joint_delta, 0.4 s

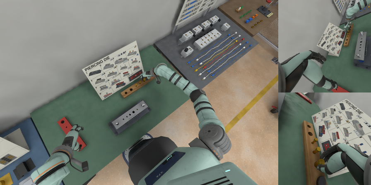R joints 35 47 -29 70 93 -63 -17, 552 -315 912, 1 1 -100, 76 65 1, 16, tips 13 25 104, 20 53 105, 5 53 105. L joints 84 96 -61 133 114 -71 52, 380 222 1230, 0 0 -100, -86 50 0, 67, tips 13 0 104, 20 -79 105, 5 -79 105. Torso joints 358. Base. Camera 244 64 1844, 24 -27 -93, -60 -80 8

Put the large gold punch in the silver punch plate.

R509528501545511472550485t501506498i499497499m500497499 L500501500501500500500501t500501500i500499500m500500500 B500500500
